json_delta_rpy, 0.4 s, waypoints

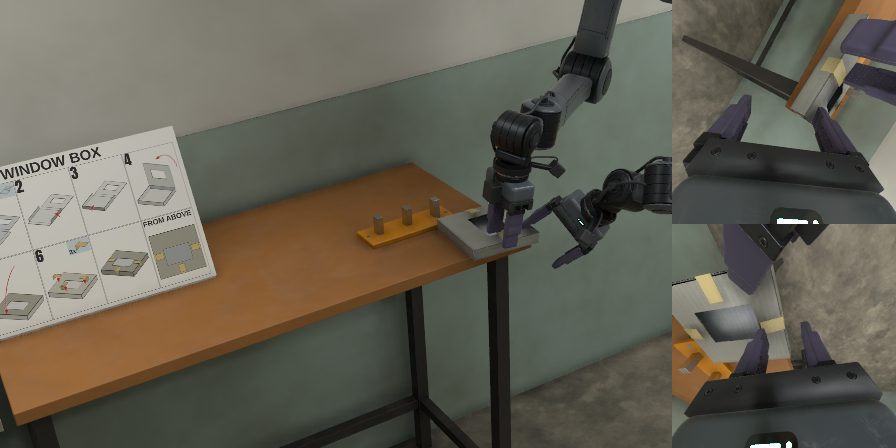R 444 -123 843, 9 -12 -99, 14 98 -11, 46. L 352 -112 798, 35 -67 -66, 31 -58 75, 87. Base. Camera 1454 1162 1709, -41 -79 -45, -86 50 -9

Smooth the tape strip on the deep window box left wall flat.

{"right": {"position": {"x": -0.9, "y": -0.4, "z": 2.6}, "rotation": {"roll": -0.1, "pitch": -0.1, "yaw": -0.6}}, "left": {"position": {"x": -2.0, "y": 1.4, "z": -4.0}, "rotation": {"roll": 1.1, "pitch": 0.4, "yaw": -0.5}, "grip": 0.91}, "base": {"forward": -0.5, "left": 0.0, "turn_left": 0.0}}
